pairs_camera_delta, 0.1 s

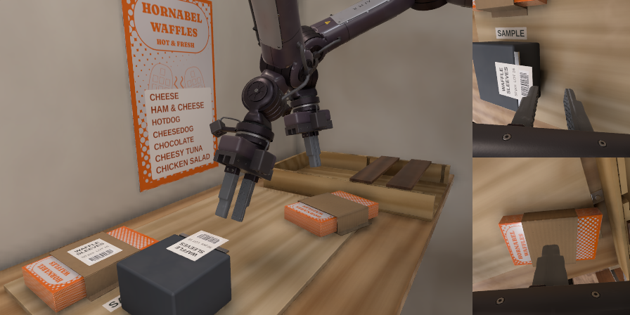R 189 11 772, 17 99 0, 85 -15 50, 0. L -9 93 551, -29 95 -13, 62 29 73, 32. Base. Camera 324, -3 -97 -23

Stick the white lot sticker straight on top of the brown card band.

R: position x=-10 y=+6 z=+15 rotation rx=-4.0 ry=+0.6 rz=-2.0 grip=+1 | L: position x=-11 y=+12 z=-11 rotation rx=-1.4 ry=-5.0 rz=+0.1 grip=-3 | base forward=+0 left=+0 turn_left=+0.0
